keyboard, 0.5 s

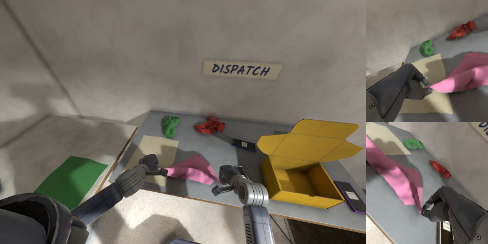R 189 641 286, -1 100 9, -9 -9 99, 0, tips 15 39 125, 18 52 126, 6 45 62, -10 43 56, -22 42 51. L -124 606 329, 20 97 16, 9 14 -99, 0, tips 14 -39 125, 16 -53 126, 7 -45 63, -10 -43 56, -22 -42 51. Base. Head 10 42. Camera 684, 0 67 74, 100 0 0

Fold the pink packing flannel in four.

L> a5 r2 w1 z13 thumb -1 28 4 index -4 -30 5 middle 0 -1 9 ring 0 2 9 little 0 2 6
